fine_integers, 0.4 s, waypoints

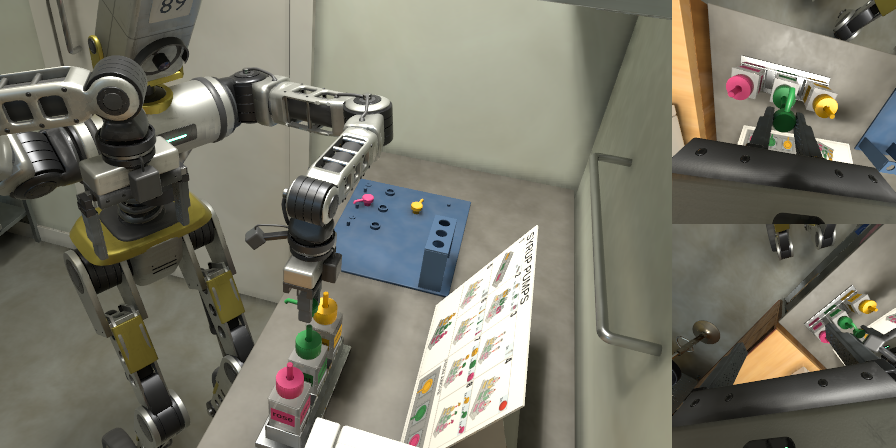R 364 -175 404, 0 0 -100, 0 100 0, 110. L 482 25 227, 0 0 -100, -50 87 0, 28. Base. Camera 1006 -431 920, -58 55 -60, 67 74 5
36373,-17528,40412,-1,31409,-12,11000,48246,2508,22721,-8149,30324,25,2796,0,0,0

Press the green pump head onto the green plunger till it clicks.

36366,-17526,40409,1,31413,0,11000,48299,2570,21796,-8266,30261,-1,1852,-1,-2,-1
